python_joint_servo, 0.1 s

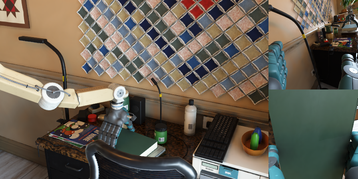R joints 33 48 40 -140 85 -17, 509 -650 877, 0 -3 -100, -99 15 0, 156, tips 0 -111 171, 43 106 176, 14 106 176, -14 106 176, -43 106 176. L joints 18 39 51 128 -78 -25, 586 354 995, 52 -85 -7, -84 -49 -21, 156, tips 0 97 180, 43 -93 183, 14 -93 183, -14 -93 183, -43 -93 183. Torso joints 621. Camera -656 -1390 1716, 81 45 -38, 48 -88 -1
right.servo_j([0.579, 0.836, 0.696, -2.441, 1.479, -0.293])
right.gripper.move(0.156)
right.move_thumb(0.000, -0.111, 0.171)
right.move_index(0.043, 0.106, 0.176)
right.move_middle(0.014, 0.106, 0.176)
right.move_ring(-0.014, 0.106, 0.176)
right.move_little(-0.043, 0.106, 0.176)
left.servo_j([0.316, 0.686, 0.887, 2.239, -1.354, -0.441])
left.gripper.move(0.156)
left.move_thumb(0.000, 0.097, 0.180)
left.move_index(0.043, -0.093, 0.183)
left.move_middle(0.014, -0.093, 0.183)
left.move_ring(-0.014, -0.093, 0.183)
left.move_little(-0.043, -0.093, 0.183)
torso.move(0.621)

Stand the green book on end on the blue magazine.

right.servo_j([0.574, 0.823, 0.694, -2.460, 1.465, -0.182])
right.move_thumb(0.000, -0.096, 0.178)
right.move_index(0.043, 0.100, 0.179)
right.move_middle(0.014, 0.100, 0.179)
right.move_ring(-0.014, 0.100, 0.179)
right.move_little(-0.043, 0.100, 0.179)
left.servo_j([0.315, 0.687, 0.891, 2.238, -1.352, -0.438])
